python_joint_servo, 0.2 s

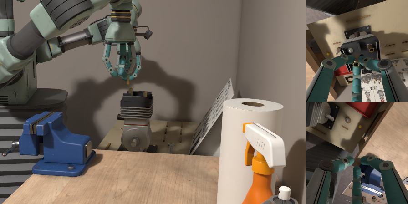R joints 130 45 -100 111 -98 120 -51, 399 -216 349, 0 0 -100, -25 -97 0, 16, tips 0 -16 147, 14 9 147, -14 8 146. L joints 107 16 -79 96 -120 130 128, 447 24 301, 1 1 -100, -2 100 1, 7, tips 0 10 145, 11 -6 145, -10 -6 145. Torso joints 294. Base. Camera 314 -1334 494, 16 97 -21, 99 -16 3
right.servo_j([2.268, 0.783, -1.746, 1.931, -1.718, 2.102, -0.890])
right.gripper.move(0.016)
right.move_thumb(0.000, -0.016, 0.147)
right.move_index(0.014, 0.009, 0.147)
right.move_middle(-0.014, 0.008, 0.146)
left.servo_j([1.860, 0.276, -1.380, 1.677, -2.090, 2.270, 2.233])
left.gripper.move(0.007)
left.move_thumb(0.000, 0.010, 0.145)
left.move_index(0.011, -0.006, 0.145)
left.move_middle(-0.010, -0.006, 0.145)
torso.move(0.294)
base.move(0.000, 0.000, 0.000)

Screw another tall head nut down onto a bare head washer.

right.servo_j([2.268, 0.782, -1.745, 1.930, -1.717, 2.102, -0.888])
left.servo_j([1.776, 0.224, -1.351, 1.697, -2.163, 2.261, 2.523])
left.gripper.move(0.000)
left.move_thumb(0.000, -0.005, 0.136)
left.move_index(-0.008, 0.005, 0.133)
left.move_middle(0.009, 0.006, 0.131)
